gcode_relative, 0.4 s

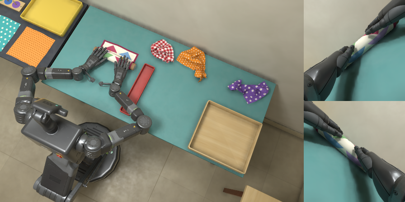R 616 -74 -9, 50 12 -86, 84 19 51, 30, tips 55 104 74, 27 143 97, 4 154 102, -17 145 98, -40 123 85. L 616 90 -12, 51 -10 -85, -84 18 -52, 29, tips 55 -104 74, 27 -143 97, 4 -153 102, -18 -145 98, -40 -123 84. Base. Camera 71 -559 1626, 25 11 -96, 43 -90 1

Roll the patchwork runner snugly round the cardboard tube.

T1 G91 G1 X0.7 Y0.0 Z-2.1 A0.0 B0.0 C0.0 S29.3
T2 G91 G1 X0.7 Y-0.1 Z0.5 A0.0 B0.0 C0.0 S29.5
T2 M100 (little) 0.1 -0.5 0.9
